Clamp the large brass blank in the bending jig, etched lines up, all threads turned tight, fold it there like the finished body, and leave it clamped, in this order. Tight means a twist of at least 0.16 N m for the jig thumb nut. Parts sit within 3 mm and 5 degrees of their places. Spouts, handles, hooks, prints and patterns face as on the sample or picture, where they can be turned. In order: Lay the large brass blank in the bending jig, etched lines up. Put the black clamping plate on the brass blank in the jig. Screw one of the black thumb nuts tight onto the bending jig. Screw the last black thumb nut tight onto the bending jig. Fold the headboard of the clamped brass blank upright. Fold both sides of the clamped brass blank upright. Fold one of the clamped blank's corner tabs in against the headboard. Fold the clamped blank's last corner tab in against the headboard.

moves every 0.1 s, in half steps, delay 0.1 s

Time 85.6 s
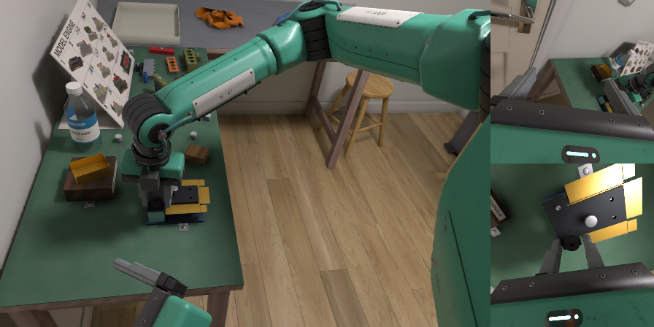C543 R474653374500600500600500509035e548571422 L472603292424541550538465586110e539640198

R500498498500394500500
R500498498502392500500
R500498498502392500500e490482500
R502498498500392498500
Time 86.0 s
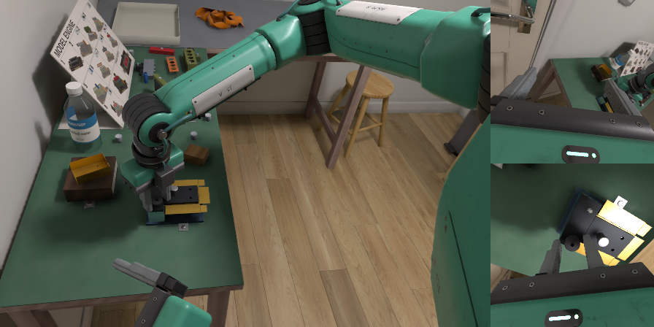C543 R474653374500600500562500578035e547569423 L472603292424541550538465586110e539640197

R500496498500394498500
R502498498500394500500
R500496498500392500500
R502498498500392500500
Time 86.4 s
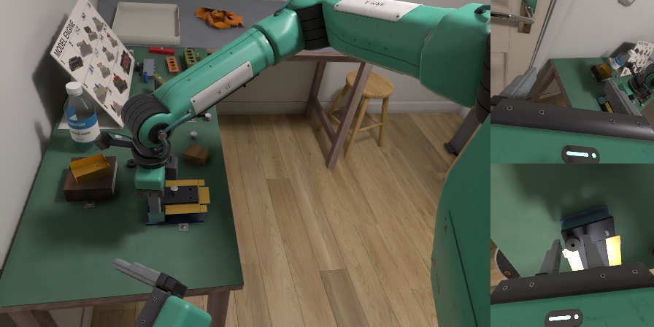C543 R474653374500600500486500599035e546566423 L472603292424541550538465586110e539640197

R500498498500394500500e490486498
R500498498500394500500
R500496498500392500500
R502498498500392500500
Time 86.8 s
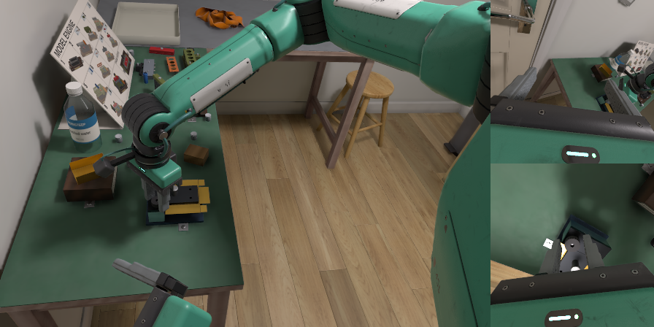C543 R473653374500600500418500558035e545563423 L472603292424541550538465586110e539639197

R502498498500394500500
R502498498500394500500e490484498
R502498498502392500500
R500496498502392500500
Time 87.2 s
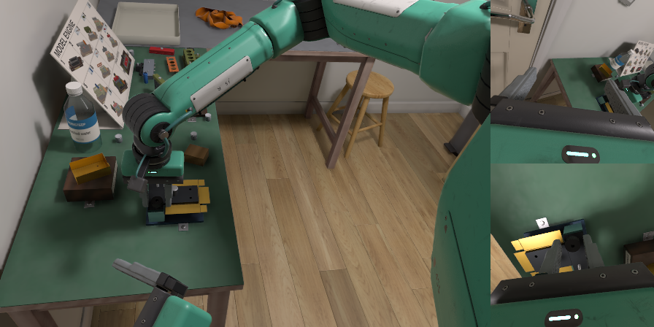C543 R474653374500600500402500481035e544561423 L472603292424541550538465586110e539640197

R500498498500396498500
R502498498500412498500
R502498498500432500500
R500496498500462500500
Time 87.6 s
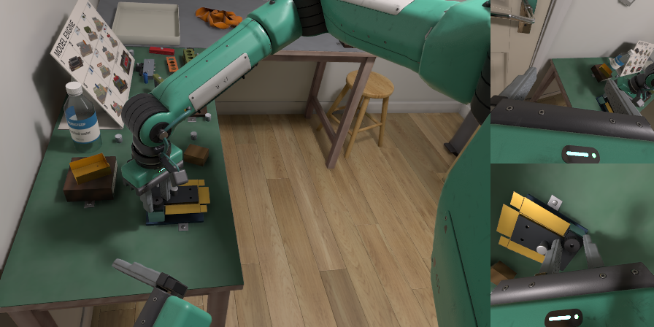C543 R474653374500600500442500419035e543559423 L472603292424541550538465586110e539640197

R500498498500488500500
R502498498
R502498498
R502498498502500500494
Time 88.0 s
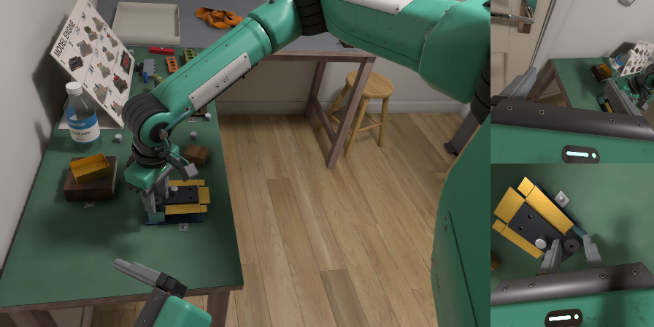C543 R474653374500600500457500410035e543559423 L472603292424541550538465586110e539640197

R500498498502504500500
R500496498500512500500
R502498498500534500494
R502498498500556500500e500500500
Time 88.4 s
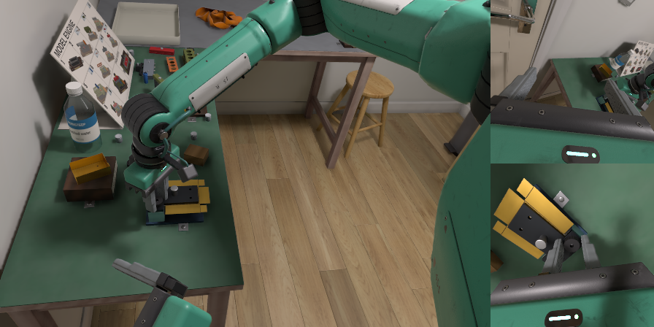C543 R474653374500600500453500412029e543559423 L472603292424541550538465586110e539640197

R500498498500580502494
R500498498500598502500
R502498498500606500494
R500498498500608500500
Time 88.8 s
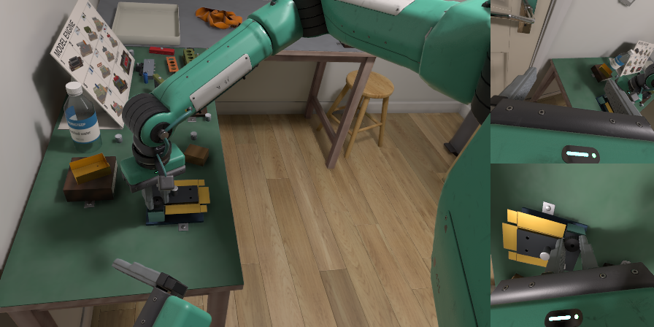C543 R474653374500600500413500450023e544560423 L472603292424541550538465586110e539639197

R502498498500608500500e500510498
R502498498500608502500
R502498498500610502500
R502498498500610500500e500508498
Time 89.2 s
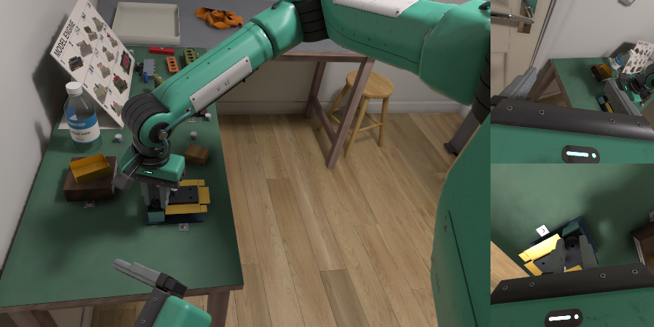C543 R473653374500600500404500528022e545562423 L472603292424541550538465586110e539639197

R502498498500610500500
R503498496500610500500
R503498496500608500500
R503498496500606500500
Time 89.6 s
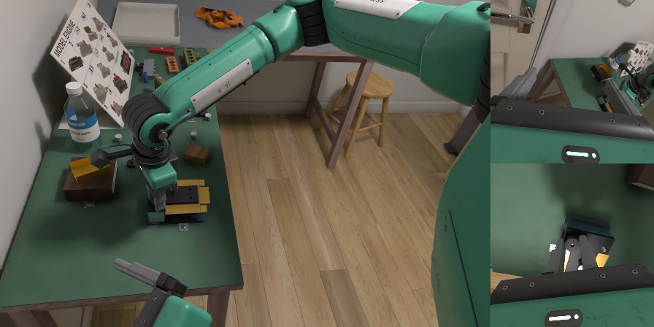C543 R473653374500600500454500589023e546564423 L472603292424541550538465586110e539639197

R503498496500592500500e500508498
R503498496500572500500
R501498496500542500500
hold
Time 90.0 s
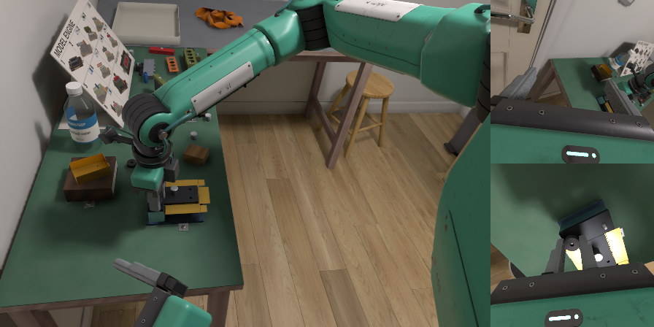C543 R474653374500600500519500598022e546566423 L472603292424541550538465586110e539639197

hold
R500498498500526502500
R500498498500556502500
R503498496500580500500
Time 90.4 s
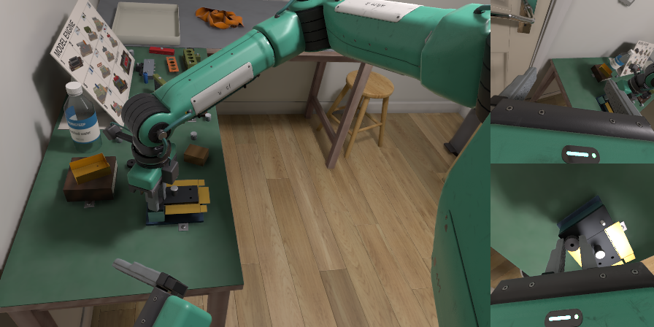C543 R474653374500600500532500595022e547567423 L472603292424541550538465586110e539639197

R501498496500598500500
R500498498500606500500e500508498
R500498498500606500500
R500498498500606500500
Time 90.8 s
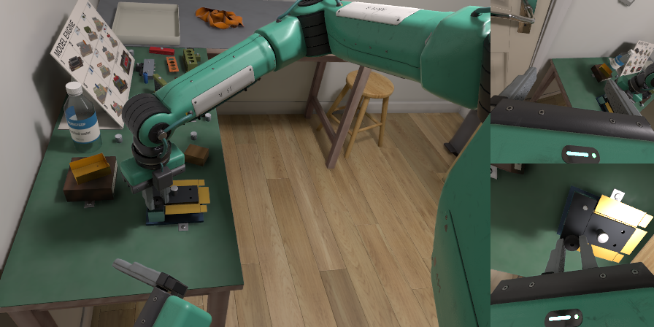C543 R474653374500600500584500554023e548569422 L472603292424541550538465586110e539639197

R502498498500606500500
R502498498500606500500
R502498498502604500500e502510498
R502498498502590500500
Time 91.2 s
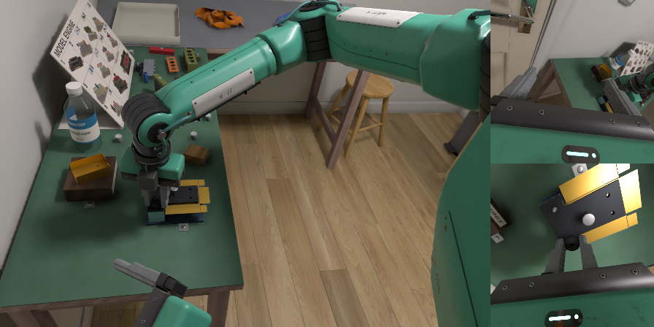C543 R473653374500600500598500479023e549572422 L472603292424541550538465586110e539639197

R502498498500570500500
R502498498500540500500
R504498499500514500500
hold
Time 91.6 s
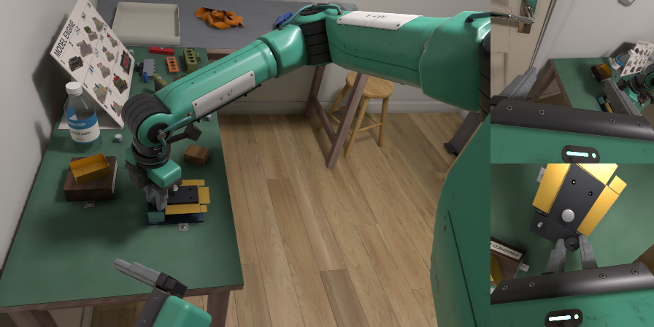C543 R473653374500600500576500434022e550574422 L472603292424541550538465586110e539640198

hold
R502498498500496500513
R502498498500488500500
R502498498500466500500
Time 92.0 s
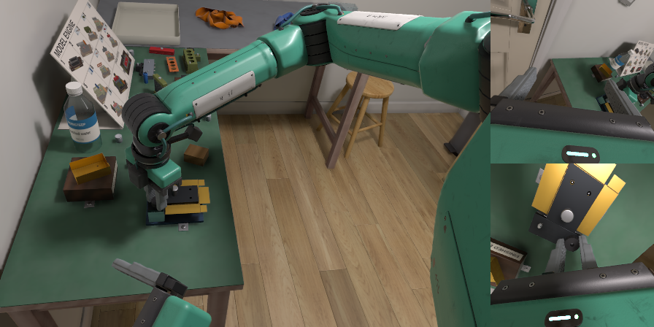C543 R473653374500600500575500434026e550574422 L472603292424541550538465586110e539640198

R502498498500444500500
R500498498500420500500e490486500
R500496498502402500500
R500496498502394500500
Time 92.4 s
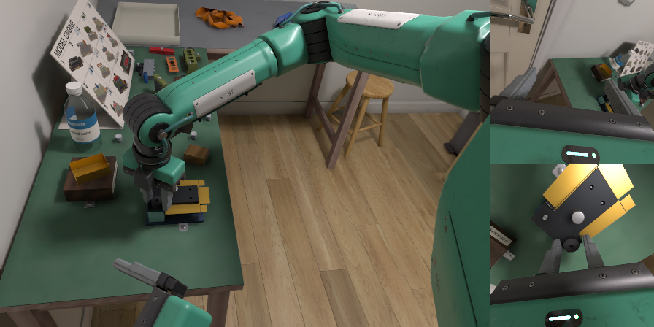C543 R474653374500600500595500469035e549572422 L472603292424541550538465586110e539640198

R503498496500392498500
R500498498500392498500
R500498498500394500500e492484501
R502496498500394500500
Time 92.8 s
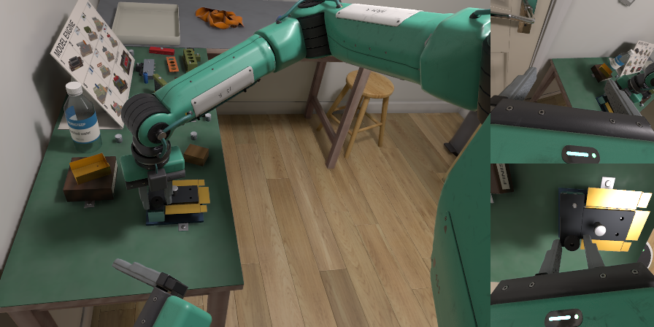C543 R474653374501600500588499548035e548570422 L472603292424541550538465586110e539640198

R502496498500392500500
R502498498500392500500
R500498498500394500500e494486501
R500498498500394500500
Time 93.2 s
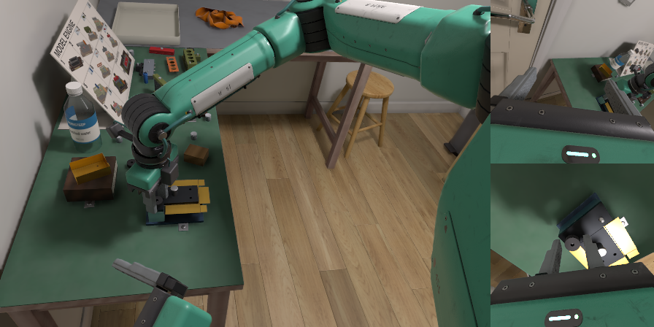C543 R474653374500600500526500597035e547567423 L472603292424541550538465586110e539640198

R500498498500392500500
R502498498500392500500
R502498498500394500500e492488499
R500498498500394500500
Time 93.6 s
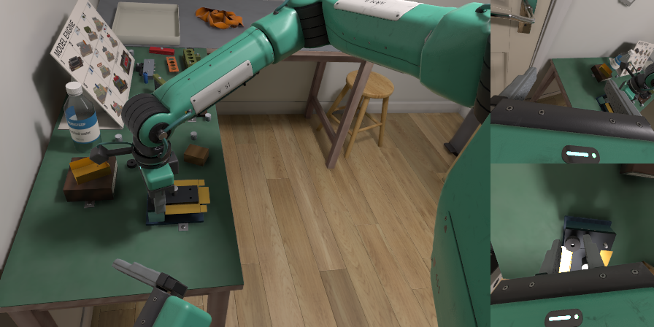C543 R474653374500600500447500585035e546565423 L472603292424541550538465586110e539640198

R500496498500392500500
R502498498500392500500
R502498498500394500500e490486498
R500496498502394500500
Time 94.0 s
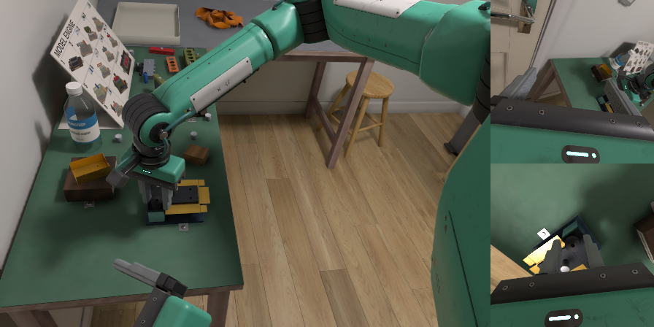C543 R474653374500600500402500520035e545562423 L472603292424541550538465586110e539639197

R500496498502392500500
R502498498500392500500
R502498498500396498500
R502498498500412498500e490490496
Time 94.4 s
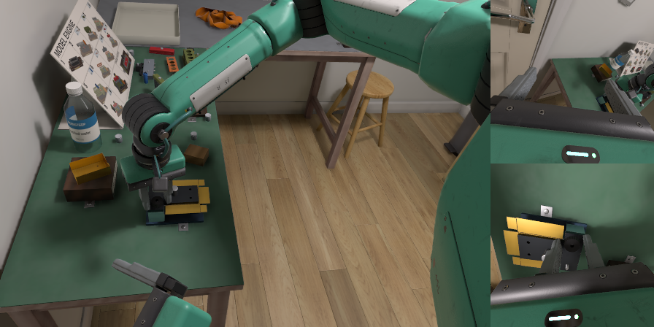C543 R474653374500600500418500443035e544560423 L472603292424541550538465586110e539640198

R500498498500432500500
R500498498500462500500
R502498498500486500500
hold
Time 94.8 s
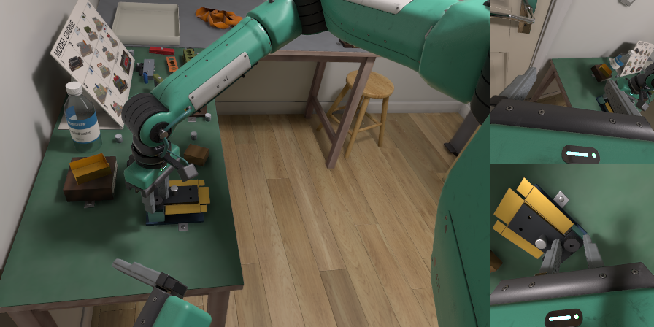C543 R474653374500600500456500410035e543558423 L472603292424541550538465586110e539639197

hold
R502498498500506500494
R502498498500514500500
R502498498500534500494
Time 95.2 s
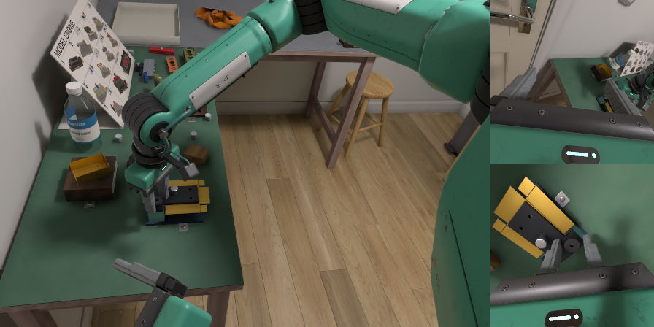C543 R474653374500600500456500410029e543558423 L472603292424541550538465586110e539639197

R500498498502556500500
R500498498502580500494
R500498498500598502500e502504500
R500498498500606502500
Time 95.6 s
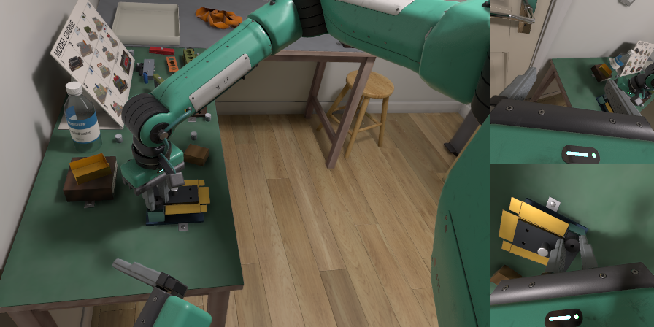C543 R474653374500600500424500435022e543560423 L472603292424541550538465586110e539639197

R502498498500608500500
R502498498500608500500
R502498498500608502504
R502498498500610502500
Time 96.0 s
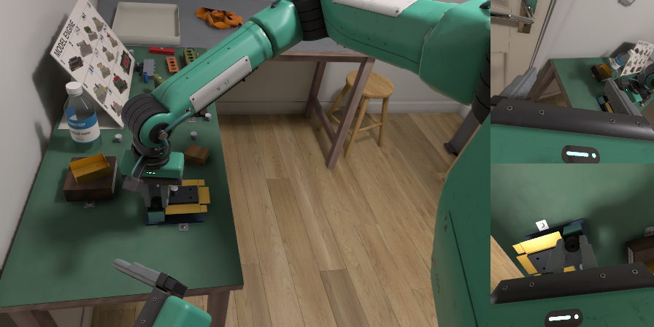C543 R474653374500600500400500508023e544562423 L472603292424541550538465586110e539639197

R502498498500608500500e500510498
R502498498500608500500
R503498496500610500500
R503498496500610500500e502510498
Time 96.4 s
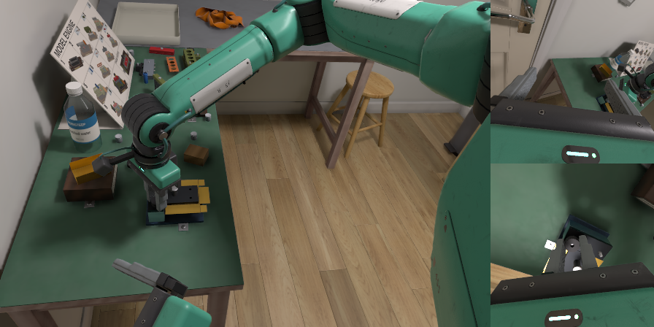C543 R473653374500600500437500578022e545564423 L472603292424541550538465586110e539639197

R503498496500606500500
R503498496500590502500
R503498496500570502500
R501498496500542500500
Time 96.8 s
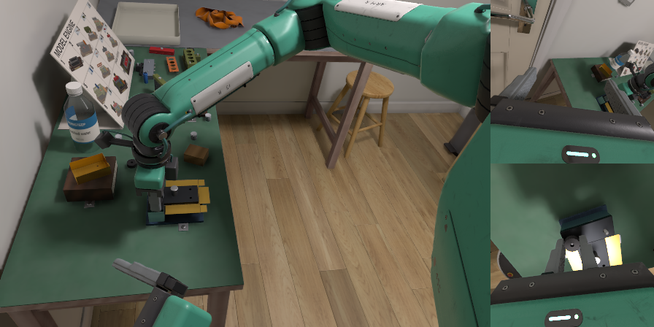C543 R474653374500600501506500600023e547566423 L472603292424541550538465586110e539639197

hold
hold
R500498498500528500500
R500498498500556500500e498500500
